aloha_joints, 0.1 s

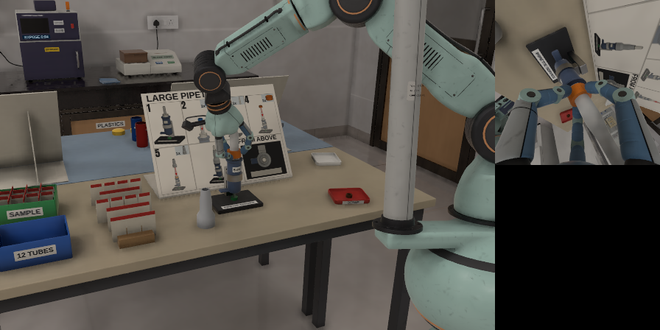R joints -69 42 78 -40 66 118, 294 505 151, 40 -21 -89, 78 -43 46, 29, tips 0 -19 143, 21 9 146, -22 13 146. Torso joints 220. Base. Camera -902 531 555, 94 -5 -35, -5 -100 1
[-1.207, 0.740, 1.359, -0.704, 1.157, 2.060, 0.20, 0.000, -0.019, 0.143, 0.021, 0.009, 0.146, -0.022, 0.013, 0.146, 0.220, 0.000, 0.000, 0.000]

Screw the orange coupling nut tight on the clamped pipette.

[-1.198, 0.812, 1.216, -0.641, 1.302, 2.192, 0.10, 0.000, -0.005, 0.137, -0.011, 0.001, 0.128, 0.007, -0.003, 0.128, 0.220, 0.000, 0.000, 0.000]
